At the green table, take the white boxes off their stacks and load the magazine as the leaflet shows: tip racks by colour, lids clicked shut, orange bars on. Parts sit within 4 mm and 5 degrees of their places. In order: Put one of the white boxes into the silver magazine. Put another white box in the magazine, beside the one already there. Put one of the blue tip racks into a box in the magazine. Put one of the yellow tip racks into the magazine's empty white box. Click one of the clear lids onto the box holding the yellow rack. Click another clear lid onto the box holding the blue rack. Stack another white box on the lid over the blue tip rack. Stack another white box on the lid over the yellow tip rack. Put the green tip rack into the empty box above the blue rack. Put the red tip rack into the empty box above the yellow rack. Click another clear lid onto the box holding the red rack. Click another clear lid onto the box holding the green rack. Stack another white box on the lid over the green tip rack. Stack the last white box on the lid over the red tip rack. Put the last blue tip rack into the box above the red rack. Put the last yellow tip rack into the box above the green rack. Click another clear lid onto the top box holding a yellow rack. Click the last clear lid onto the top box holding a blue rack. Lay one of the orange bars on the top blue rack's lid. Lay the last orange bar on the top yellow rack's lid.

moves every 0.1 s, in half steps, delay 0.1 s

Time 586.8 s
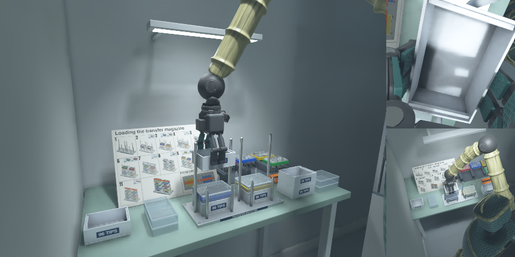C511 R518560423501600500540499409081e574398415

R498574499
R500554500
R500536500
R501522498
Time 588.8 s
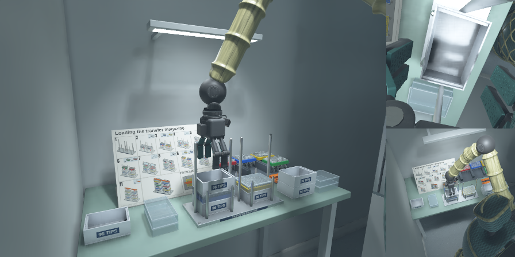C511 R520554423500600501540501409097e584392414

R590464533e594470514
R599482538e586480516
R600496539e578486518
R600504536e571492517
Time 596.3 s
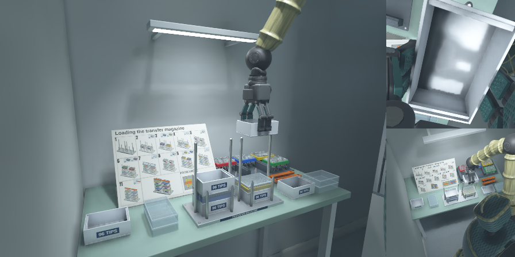C511 R559534441501600500540500408081e610376401

R501572498
R500582500
R499586502
R500586500
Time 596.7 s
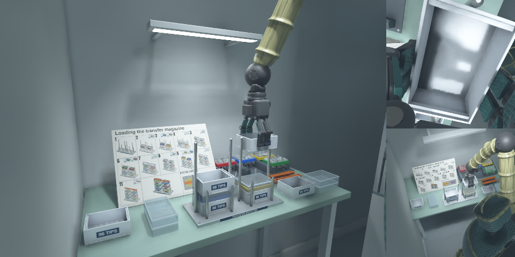C511 R560550441501600500540500408081e597385411

R501584498
R501582498
R501576498
R501556498
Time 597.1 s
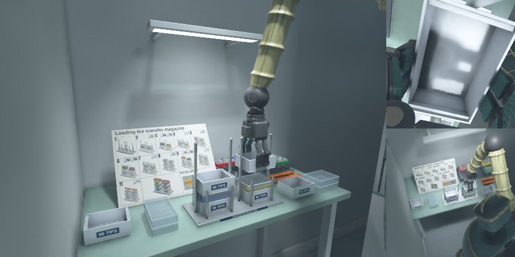C511 R560569441501600500540500408081e584397420

R500536500
R500522500
R501516498
hold
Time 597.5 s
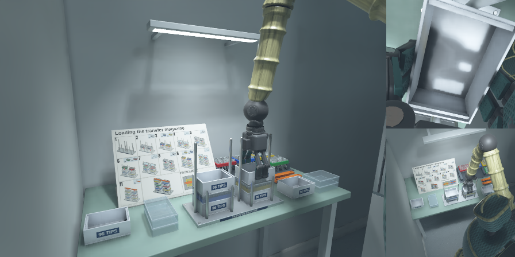C511 R560576441501600500540500408081e580401423

hold
R498504499500500500514
R498504499500500500512
hold
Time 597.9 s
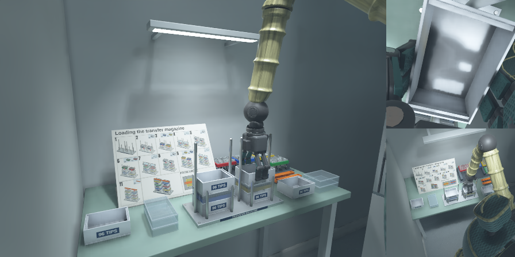C511 R560577441501600500540500408086e579402424

hold
R501496498
R501486498
R500472500
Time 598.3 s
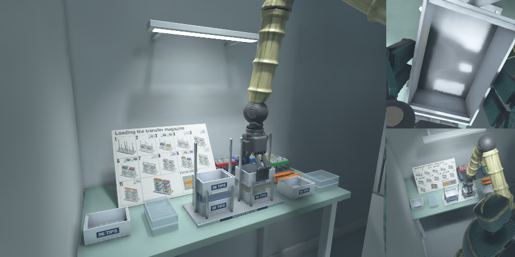C511 R560577441501600500540500408093e580401423

R500446500
R501424498
R501404498
R502396501e573430444
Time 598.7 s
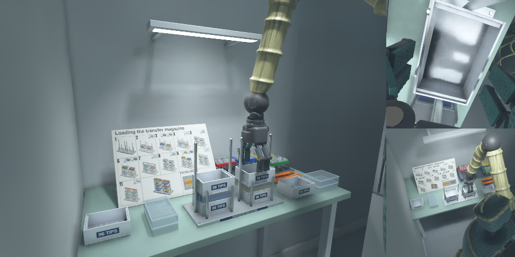C511 R560566441501600501540500408093e587394418

R507394511e581436446
R515398525500500500491e591448457
R529410545e596464476
R543428565
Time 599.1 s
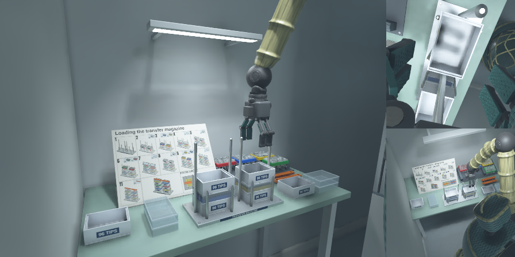C511 R562541445500600501540501409090e610378406

R552456580
R556482589
R557504592499500497500
R560518591
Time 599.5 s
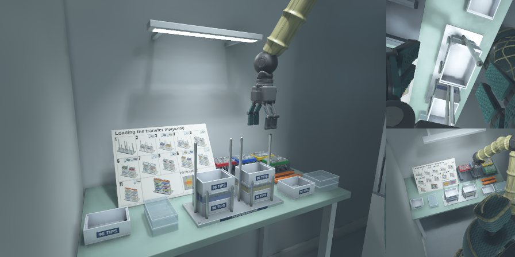C511 R573533462500600500541500409084e626380412

R559530589
R557538588
R555546587
R556550585
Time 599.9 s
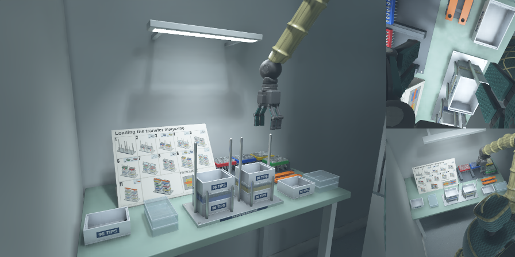C511 R586539481501600500541499409084e634389425

R556556582
R553558578
R552562577
R550564576
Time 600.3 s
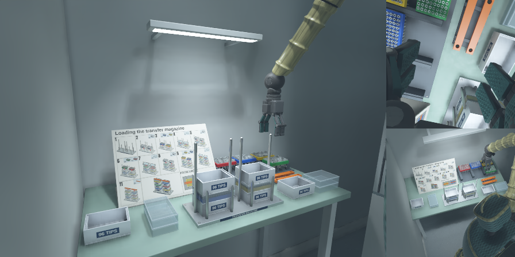C511 R596550496501600499541499409084e638398435

R549570574
R548574568
R541574557
R531568542
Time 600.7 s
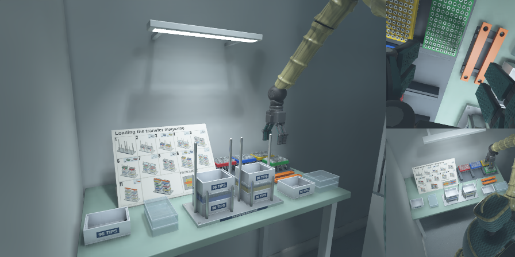C511 R607566514501600499540499409084e644416449

R515554521
R503536507
R500516500
hold
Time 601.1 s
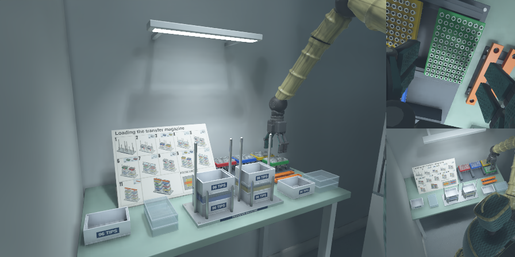C511 R610576518501600500541500409084e644423454

hold
hold
R498508499
R498518499
